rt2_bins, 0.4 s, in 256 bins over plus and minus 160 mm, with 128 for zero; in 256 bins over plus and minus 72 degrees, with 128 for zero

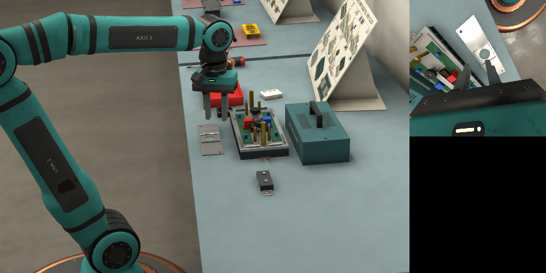R 395 7 75, 0 0 -100, -74 67 0, 34. Base. Camera -269 -1447 782, 36 83 -43, 91 -42 -5

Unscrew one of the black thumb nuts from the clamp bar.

0 140 117 135 128 128 45 176 128 128 128
